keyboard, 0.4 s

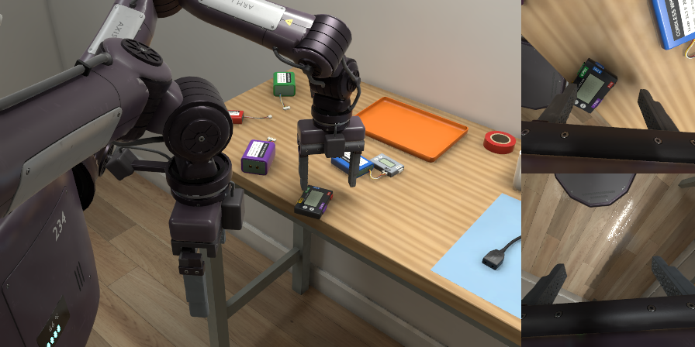R -71 490 476, 0 100 0, 11 0 99, 110. L 113 622 822, 1 100 -5, 100 0 10, 78. Camera 668, -1 59 81, 100 2 0

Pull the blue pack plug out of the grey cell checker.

L> d42 r6 w35 k4 q41 l2
